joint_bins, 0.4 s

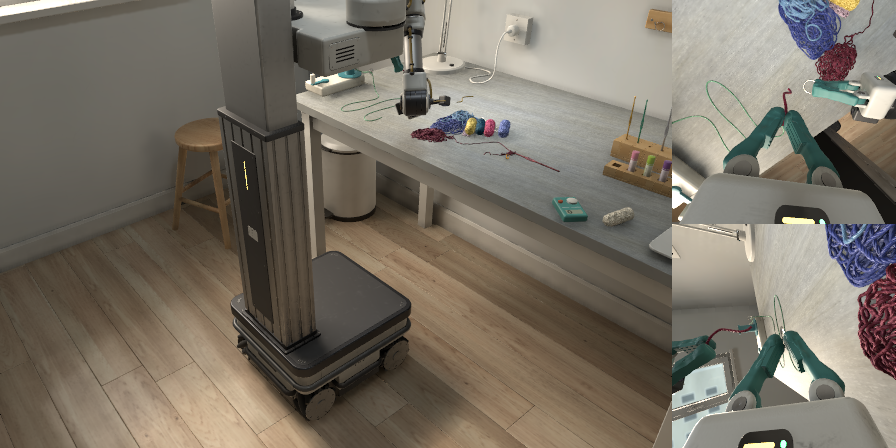R joints -33 95 -13 119 -17 -103 -107, 320 -44 820, 62 68 -39, 0 -50 -86, 1. L joints 19 53 37 135 42 -21 90, 339 30 907, 21 -26 -94, -78 -63 0, 0. Torso joints 775. Camera -835 -1164 1456, 52 66 -54, 78 -63 -3

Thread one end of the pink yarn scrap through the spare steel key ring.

150 144 135 108 116 108 159 0 111 133 131 123 137 123 128 0 128
